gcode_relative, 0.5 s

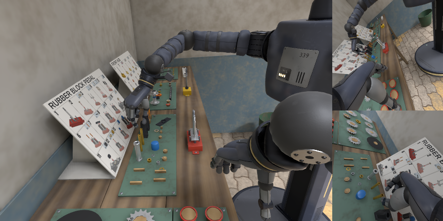R 630 -160 103, 0 0 -100, 91 42 0, 10, tips 15 29 124, 16 64 125, 6 44 74, -10 40 66, -22 39 60. L 496 265 140, 1 0 -100, 11 99 0, 96, tips 15 12 123, 21 -106 124, 4 -106 125, -13 -107 122, -28 -104 102. Base. Camera 708 494 447, -24 -87 -42, -95 30 -7

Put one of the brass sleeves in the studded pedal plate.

T1 G91 G1 X-0.2 Y0.3 Z-22.6
